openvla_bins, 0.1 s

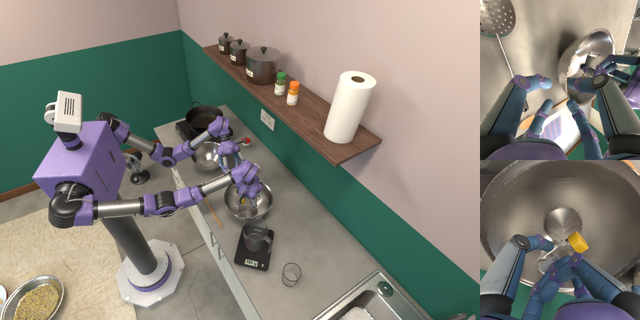R 57 201 1384, 9 57 82, -31 -76 57, 36, tips 0 -30 174, -27 0 110, 0 26 186, 15 0 140. L -33 62 1448, 26 94 22, 89 -14 -44, 51, tips 0 35 179, 35 0 180, 0 -35 179, -35 0 179. Camera 1248, 0 -69 -72

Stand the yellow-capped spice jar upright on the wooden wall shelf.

129 124 124 133 131 132 28 128 128 128 128 128 128 128 128 128 128 128 128 128 128 128 128 128 128 66 128 128 128 128 128 128 128 128 128 128 128 128
